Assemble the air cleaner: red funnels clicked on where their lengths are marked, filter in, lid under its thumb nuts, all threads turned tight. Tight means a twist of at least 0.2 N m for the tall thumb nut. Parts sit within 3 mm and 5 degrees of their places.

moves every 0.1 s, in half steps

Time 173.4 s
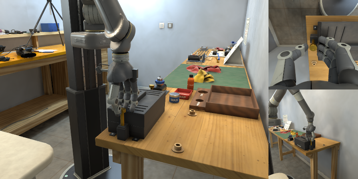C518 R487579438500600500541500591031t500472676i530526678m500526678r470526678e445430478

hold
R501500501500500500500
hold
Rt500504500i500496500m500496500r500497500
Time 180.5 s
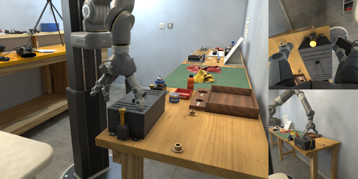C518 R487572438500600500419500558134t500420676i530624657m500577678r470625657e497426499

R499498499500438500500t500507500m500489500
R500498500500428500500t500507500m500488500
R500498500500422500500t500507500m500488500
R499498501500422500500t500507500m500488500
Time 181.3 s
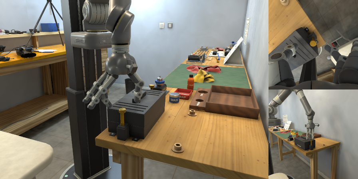C518 R487572438500600500415500448088t500437676i530624657m500548678r470625657e483422495

R500500500500422500500t500510500m500488500
R500500500501420499500t500510500m500488500
R500500500501420499500t500510500m500488500
R499498501500422500500t500511500m500494500
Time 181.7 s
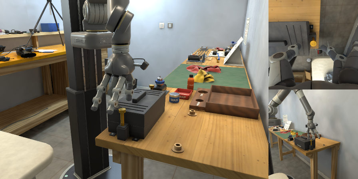C518 R487572438500600500461500408063t500448676i530624657m500534678r470625657e476421492

R499498501500422500500t500511500m500495500
R500500500500422500500t500512500m500496500
R500502500500422500500t500512500
R500500500500420500500t500513500
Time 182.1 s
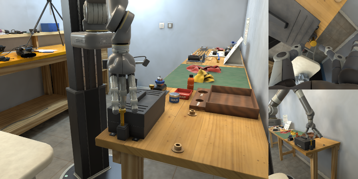C518 R487572438500600500522500402045t500460676i530624657m500528678r470625657e470420490

R500500500500420500500t500505499m500492498r500499501
R500500500500422500500t500515495i500495504m500475491r500495505
R500500500500422500500t500505499i500501500m500496499r500500501
R500500500500420500500t500502501m500509503r500501499
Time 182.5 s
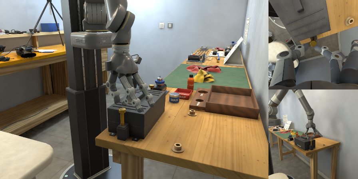C518 R487572438500600500575500434017t500473674i530622659m500513673r470623659e464420488

R499502501500420500500
R499502501500422500500r500502498
R500504500500422500500r500504497
R500506500500422500500m500501500
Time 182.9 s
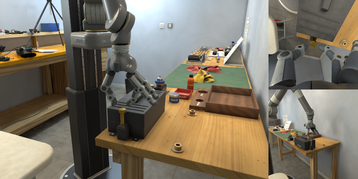C518 R487572438500600500599500490033t500470676i530624657m500527678r470623659e457422486

R500510500500422500500r500502498
R500514500501424501500
R500518500501436501500e473520481
R501520499500452500500e479520481
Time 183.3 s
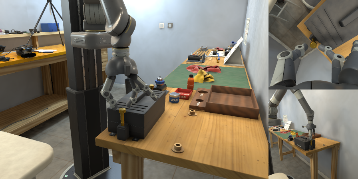C518 R487575438499600500589501545034t500470676i530624657m500527678r470625657e452425482

R500522500499470499500e492516486
R500520500500486500500e500512489
R500512500500496500500e502508493
Re501502499
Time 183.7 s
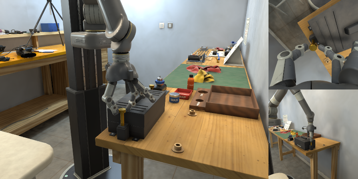C518 R487579438500600500581500558033t500470676i530624657m500527678r470625657e451428480

hold
hold
Rt500505500m500496500
Rm500495500
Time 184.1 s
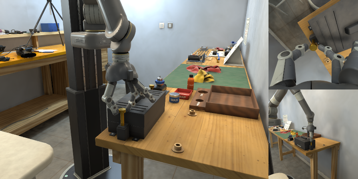C518 R487579438500600500582500558030t500472676i530624657m500526678r470625657e451428480

R500500500500504500500t500505500m500495500
R500500500500510500500t500505500m500495500
R500500500500524500500t500509497i500498502m500487496r500497503
R500500500500542500500t500517493i500493506m500474489r500493506
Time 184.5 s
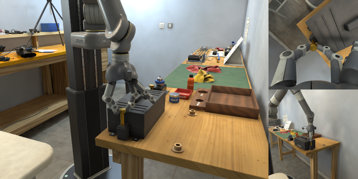C518 R487579438500600500589500546020t500478676i530623658m500521678r470624658e452428480

R500498500500564500500t500519492m500470486r500493506
R500498500500582500500t500516494i500492506m500474489r500492506
R500498500500592500500i500492506m500475489r500492506
R500498500500598500500i500492506m500476490r500492506
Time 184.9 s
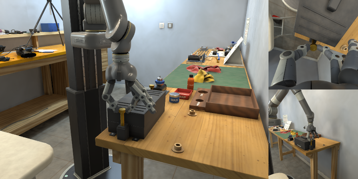C518 R487579438500600500598500483019t500478675i530614666m500520678r470614666e458426482

R500498500500600500500t500514495i500492505m500477491r500492505
R500498500500598500500i500492505m500478491r500492505
R499498499500598500500t500513495i500492505m500479491r500492505
R497498500500598500500i500492505m500480492r500492505
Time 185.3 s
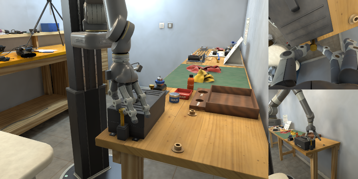C518 R487579438500600500558500419019t500478675i530604672m500520678r470604672e466425484

R497498500500598500500i500493504
R497498500501598501500t500512496
R499498501501598501500
R499498501499600501500i500498501
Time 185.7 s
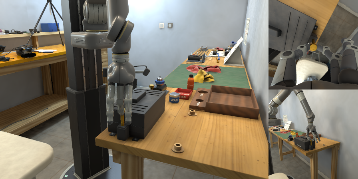C518 R487579438500600500485500401019t500478675i530599675m500520678r470600675e474425487

R499500501499600501500
R499500501500598500500t500512496m500482493
R499500501500598500500
R499500501500598500500t500511496i500499500
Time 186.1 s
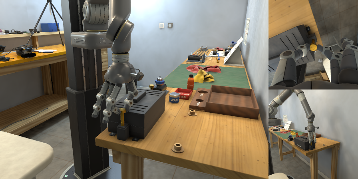C518 R487579438500600500420500440019t500478676i530597676m500520678r470600675e483426490

R499500501500598500500m500483494
R499500501499596501500i500499500
R499500501499586501500i500498501
R499498501500574500500
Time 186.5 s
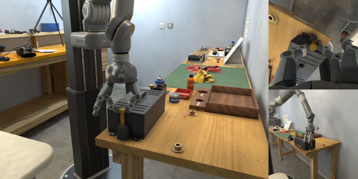C518 R487579438500600500400500505019t500477676i530596676m500520678r470600675e492428493

R499498501500560500500
R499498499500544500500
R497498497500524500500t500511496m500485494
Rm500486495
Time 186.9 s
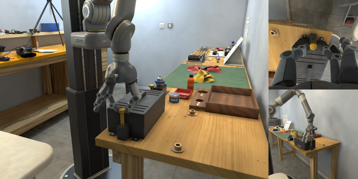C518 R487579438500600500406500533019t500477676i530595677m500520678r470600675e497430495

Rt500510497
hold
Rt500508497m500490496
Rt500503499m500497499
R497500497499496501500t500499500m500501500
R497500497499492501500t500498500m500502500
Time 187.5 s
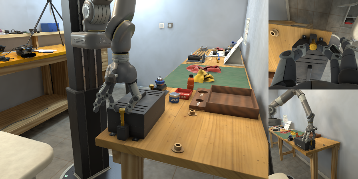C518 R487579438500600500405500531022t500475676i530595677m500521678r470600675e497430495

R499500499500484500500t500497500m500503500
R499500499500464500500t500497500m500504500
R499500499500442500500
R501500501500426500500t500498499
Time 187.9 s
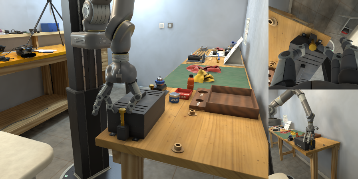C518 R487579438500600500400500498029t500472676i530595677m500525678r470600675e493429494

R501500501500420500500i500512493m500502500r500510494
R501500501501432499500t500499500i500517491r500514491
R500500500500450500500i500517490r500514491
R500500500500474500500i500511493r500509494
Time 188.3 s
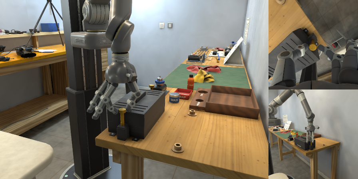C518 R487579438500600500411500454031t500472676i530611667m500526678r470613666e487427492

R501500501
R500500500500500500500
hold
Rt500504500i500510492m500496500r500508493
Rt500505500m500495500
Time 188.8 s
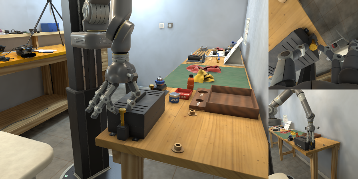C518 R487579438500600500412500453028t500473676i530620661m500525678r470620661e487427491

Rt500505500r500507494
R500500500500502500500t500505500m500495500
R500500500500506500500t500505500m500495500
R500500500500518500500t500507497m500489496r500499501
